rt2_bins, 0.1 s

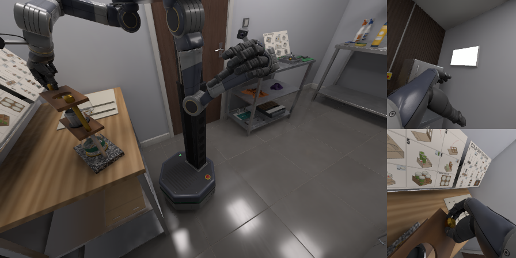R 503 -137 1180, 0 -1 -100, 37 -93 1, 18, tips 14 30 124, 24 62 125, 6 63 125, -10 43 56, -22 42 51. L 239 478 1280, 92 -28 -26, -38 -63 -67, 96, tips 15 12 123, 21 -106 124, 4 -106 125, -13 -107 122, -28 -104 102. Base. Camera 497 667 1385, -53 -58 -62, -71 70 -5

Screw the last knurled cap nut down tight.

0 128 128 128 129 128 132 244 127 122 130 128 131 129 128 131 129 128 128 128 128 128 128 128 128 128 128 128 128 0 128 128 128 128 128 128 128 128 128 128 128 128 128 128 128 128 128 128
